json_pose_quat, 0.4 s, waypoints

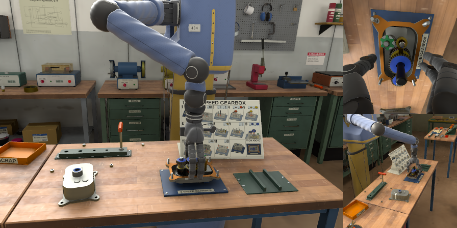R 800 -132 71, 2 0 -100, 100 8 2, 117, tips 0 -72 176, 15 69 178, -15 66 178. Base. Camera 1659 -272 552, -95 6 -31, 6 100 2
{"arm": {"position": [0.800, -0.132, 0.071], "rotation": [0.005, 0.680, 0.733, 0.007], "gripper": 0.117, "thumb": [0.000, -0.072, 0.176], "index": [0.015, 0.069, 0.178], "middle": [-0.015, 0.066, 0.178]}, "base": [0.000, 0.000, 0.000]}

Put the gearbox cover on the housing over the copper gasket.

{"arm": {"position": [0.801, -0.131, 0.069], "rotation": [0.004, 0.680, 0.733, 0.006], "gripper": 0.111, "thumb": [0.000, -0.068, 0.176], "index": [0.015, 0.066, 0.178], "middle": [-0.015, 0.067, 0.178]}}
